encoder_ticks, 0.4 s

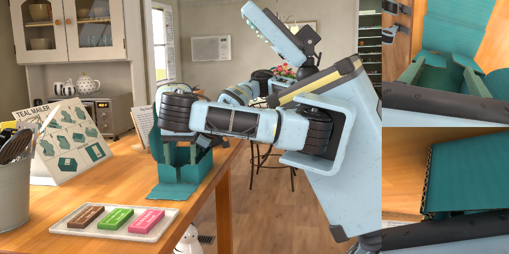R joints 130 28 -112 109 62 -67 76, 565 -102 935, 54 2 -84, -21 97 -12, 16. L joints 129 29 -97 97 101 -87 -12, 505 113 992, 1 0 -100, 98 19 0, 77. Torso joints 411. Base. Camera -121 1285 1365, 44 -88 -19, -90 -43 -5
3525,2366,771,3285,2756,1288,2908,16,3515,2374,940,3150,3196,1054,1915,77,411,0,0,2048

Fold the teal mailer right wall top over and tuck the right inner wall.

3504,2353,752,3275,2712,1289,2936,14,3505,2371,928,3149,3181,1064,1918,78,409,0,0,2048
